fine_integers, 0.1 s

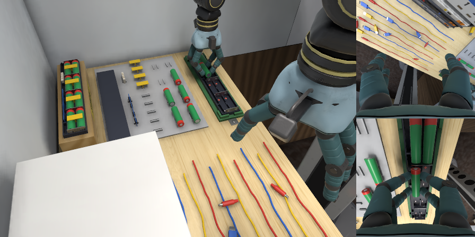R 137 -461 43, 3 6 -100, -87 50 0, 13, tips 19 -14 130, 19 15 130, -19 15 130, -19 -14 131. L 457 -84 268, 0 0 -100, 0 -100 0, 112, tips 19 66 131, 19 -66 131, -19 -66 131, -19 66 131. Base. Camera 716 -43 561, -51 -46 -73, -68 73 0
13701,-46116,4281,-15407,26753,548,1343,1861,-1444,13024,1857,1519,13014,-1857,1522,13017,-1857,-1445,13052,45716,-8388,26760,-31396,-3,23,11170,1857,6612,13103,1857,-6614,13101,-1857,-6614,13101,-1857,6616,13100,0,0,0

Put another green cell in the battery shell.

13755,-46113,3608,-15400,26752,534,54,1861,-813,12809,1857,464,12615,-1857,449,12619,-1857,-346,12635,45713,-8388,26764,-31395,-2,29,11170,1857,6612,13103,1857,-6614,13101,-1857,-6614,13101,-1857,6616,13100,2,1,2
